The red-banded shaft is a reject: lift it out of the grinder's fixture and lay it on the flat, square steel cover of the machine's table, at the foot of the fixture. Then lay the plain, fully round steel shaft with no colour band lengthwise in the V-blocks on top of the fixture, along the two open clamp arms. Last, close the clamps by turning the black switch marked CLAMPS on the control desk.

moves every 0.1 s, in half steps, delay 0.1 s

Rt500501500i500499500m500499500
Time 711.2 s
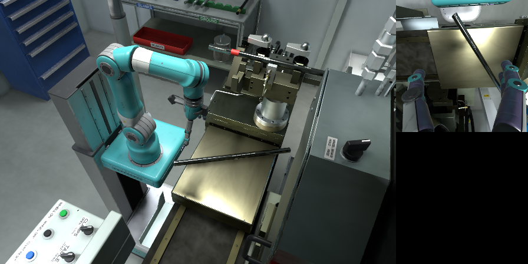C550 R495679405500600500541500591106t500437622i510562623m490562623e435630431

R506492504504500498500t500509500i500491500m500491500
R515480509506502495500t500512500i500488500m500488500
R528466518509502491500t500511500i500489500m500489500
R539452526515504489500t500509499i500490499m500490499
R552442536519504485500t500507499i500490499m500490499
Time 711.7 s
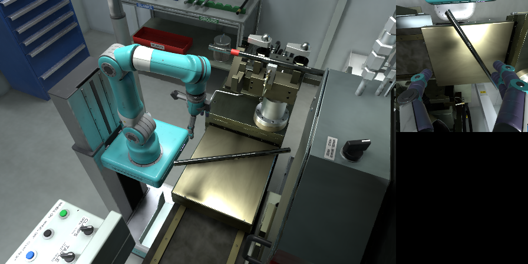C550 R499674408504600505542494591087t500449623i510550624m490550624e436630430

R562434544522506481500t500506500i500489500m500489500
R573430552526508479500t500506500i500488500m500488500
R579430561528508479500t500507500i500488500m500488500
R586436568527508477500t500507500i500488500m500488500
R590442575527510477500t500508500i500488500m500488500
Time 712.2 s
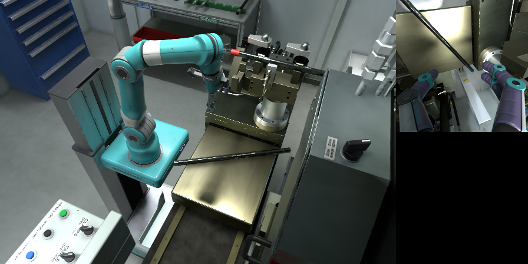C550 R517657421521595524544469584061t500458622i510534623m490534623e447630426

R593452583525510478500t500508500i500495500m500495500
R595462586523512478500t500508500i500495500m500495500
R593474587521512479500t500510500i500497500m500497500
R588484585518510483500t500503499i500496499m500496499
R579492580515510484500t500514497i500487497m500487497
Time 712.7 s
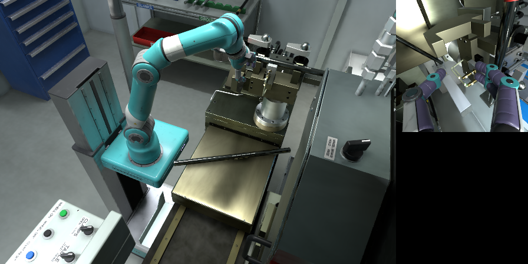C550 R541647443540584538544446572040t500470622i510525623m490525623e461632426

R571498573513510485500t500503500i500499500m500499500
R558500559512508488500t500512498i500493499m500493499
R544502543508506490500t500498501i500506501m500506501
R528502527t500498501
hold
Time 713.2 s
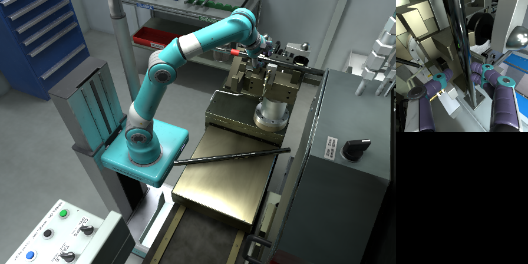C550 R557647458550576541543437564027t500479621i510520622m490520622e471636430

R503500503
hold
hold
hold
R503504501
R508508503
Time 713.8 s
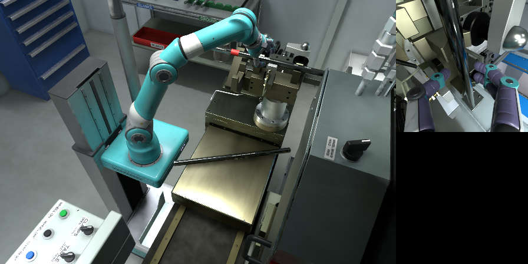C550 R558647459551576542543436564034t500475622i510524623m490524623e472636431

R513514505
R517516508
R519518507
R519520507
R516516506
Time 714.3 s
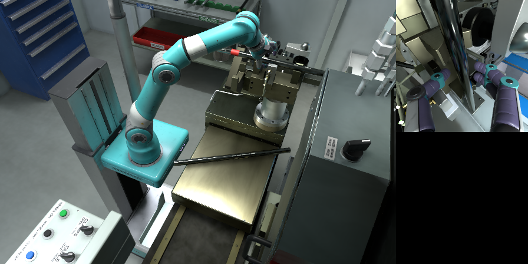C550 R561650461551576542543436564034t500475622i510524623m490524623e474637431

R511510506
hold
R503502501
hold
hold
Rt500505500i500496501m500496501
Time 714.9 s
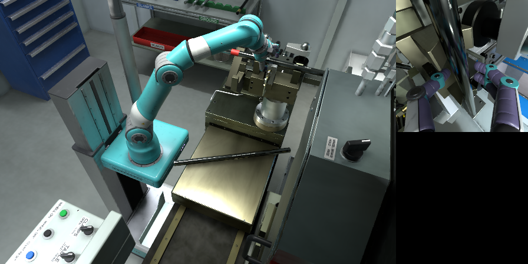C550 R564653462551576542543436564034t500475622i510524623m490524623e476638432

hold
Rt500505500i500496500m500496500
Rt500505500i500494500m500494500
Rt500505500i500494500m500494500
Rt500505500
Rt500501500i500494500m500499500
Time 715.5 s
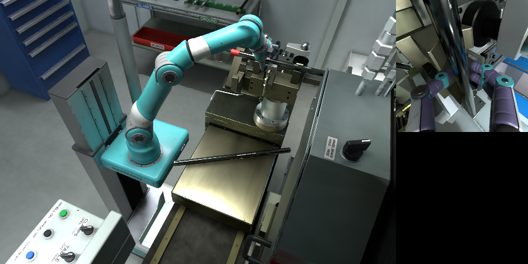C550 R564653462551576542543436564021t500482622i510518623m490518623e476638432

Ri500494500
Rt500500499i500494499
Rt500508497i500495498m500493498
Rt500521491i500487494m500484494
Rt500530484i500479489m500476489
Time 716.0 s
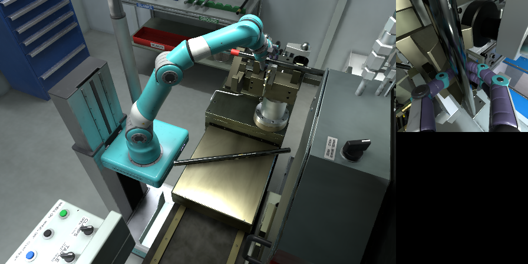C550 R564653462551575542543436564018t500482622i510513624m490517624e476638432

R499498498t500531482i500477488m500474488
R497494499
R495488498
R492480497
R488472497m500476489
R485468496
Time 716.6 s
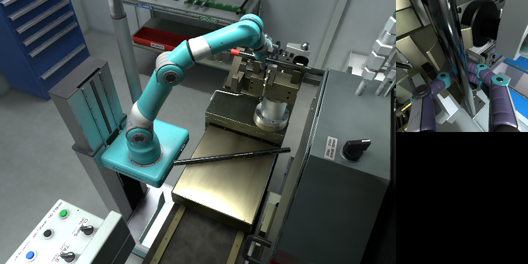C550 R564652462550576542543436564015t500484622i510511623m490515623e476638432

R486470498
R487466495
R489470496
R489478496
R493486499
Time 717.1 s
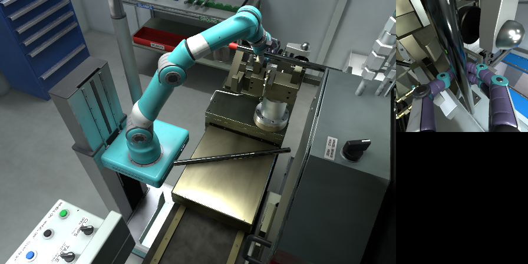C550 R561646461551576542543436564014t500484622i510511623m490515623e478639432

hold
hold
hold
R486488489
R479482479497500499500
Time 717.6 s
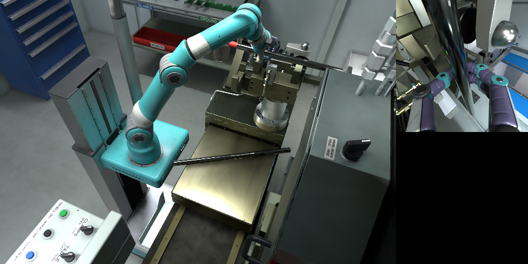C550 R561645462550576542543436564014t500484622i510511623m490515623e479640432

R470476468496500500500
R466476459492498502500
R463480449490496502500
R461486439490494502500
R457494432489494505500
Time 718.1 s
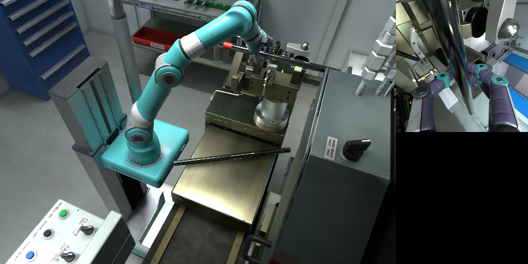C550 R555641453550578539542440567014t500484622i510511623m490515623e475638429

R458502427487492506500
R459514424485490507500
R462528423485490507500
R464540426486490509500
R466550430484488508500
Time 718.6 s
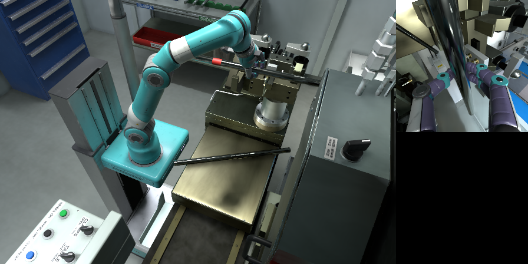C550 R546644435543584534539449576014t500484622i510511623m490515623e467634424

R469564433484488508500
R471574436483488506500
R473582442483488506500
R476586447483488506500
R480592452482490504500
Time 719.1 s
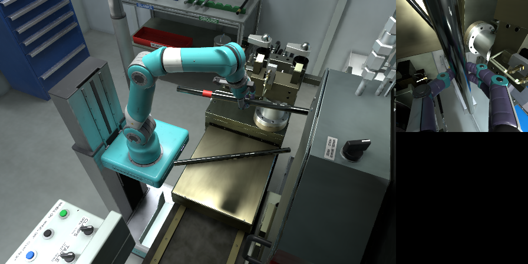C550 R538663418536590526533462586015t500484622i510511623m490515623e458632423

R483596453484490503500
R482596456484488503500
R483598459484488503500
R487596462485488500500
R488596464485488500500
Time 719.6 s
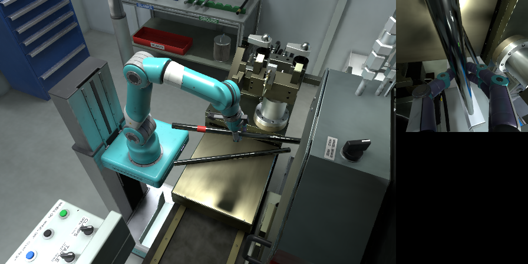C550 R534690406531594517524475594015t500484622i510511623m490515623e456631422

R488592464487490501500
R489588467487490501500
R491582471489492501500
R493576475489492501500
R493566479491492500500
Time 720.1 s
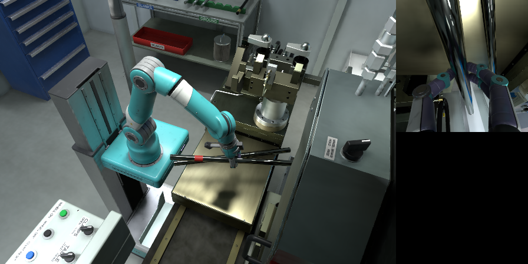C550 R532716397529595510515485598015t500484622i510511623m490515623e462633418

R493558481493494499500
R495546485494496501500
R496534491
R497520497497498499500
R497508499
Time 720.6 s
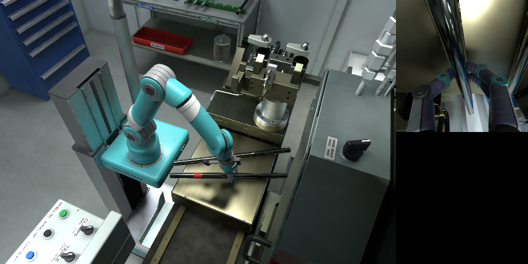C550 R531731392528596506510491599015t500484622i510512623m490515623e469637413

R497502499
R498500501
R498498501
hold
hold
R500504500t500517493i500488495m500487495
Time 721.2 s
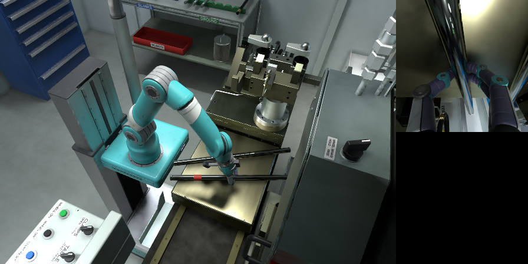C550 R531735392529596505510491599015t500484622i510512623m490515623e470637413

Rt500499500i500499500m500499500
Rt500498500i500501500m500501500
Rt500497500i500503500m500502500
Rt500497500i500503500m500503500
Rt500494500i500508500m500506499
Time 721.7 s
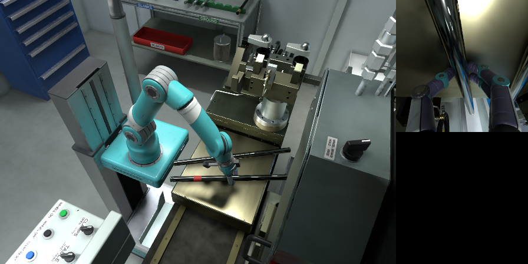C550 R531735392529595505510492599019t500482622i510514623m490517624e471637413

Rt500493500i500509500
Rt500493500i500509500m500503499
Rt500493501i500507500m500501500
Ri500501500
hold
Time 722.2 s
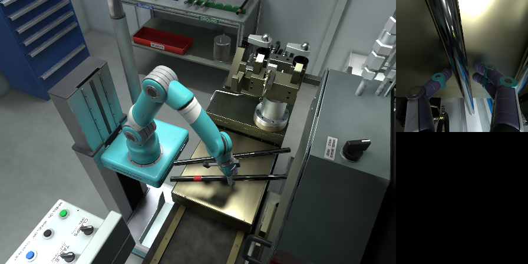C550 R531735392529595505510492599031t500478621i510523623m490522623e471637413

Rt500495501i500498500
Rt500495502i500498500
Rt500495502
Rt500495502
R500502500t500491501i500503500m500502500
R500498500t500491501
R500488500t500491501
R500476500t500496500
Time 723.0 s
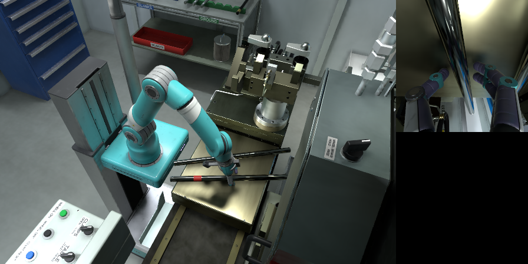C550 R531734392529596505510492599038t500471623i510524623m490523623e470637413

R500468509500498504500t500504499m500501500
R503466525498492510500t500506499
R505470544494486516500
R506478561492482521500t500503500
R507488572493480523500t500502500
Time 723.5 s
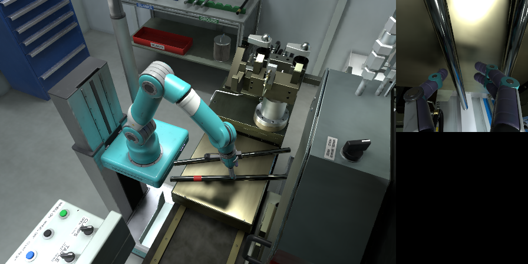C550 R531727397523597505505494600038t500472622i510525623m490524623e468635416

R508496575494480525500
R508500569493482523500
R507502558496484520500
R503502540497488512500
hold
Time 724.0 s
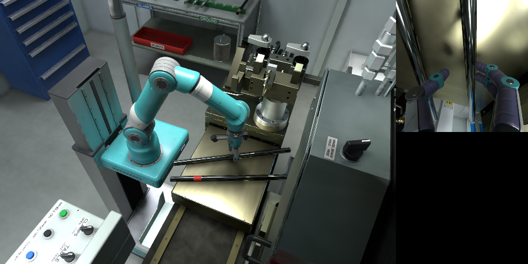C550 R533725415503600500489500599036t500474622i510525623m490525623e474637423

R500500504
hold
hold
R500506500
R499514498
R500522500
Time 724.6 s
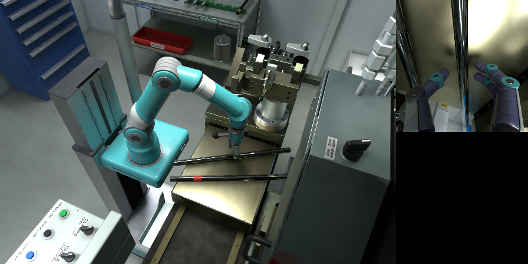C550 R533726417500600499487501599036t500474622i510525623m490525623e475638424

R500528500
R500532500
R500532500
R500526500
R500518500
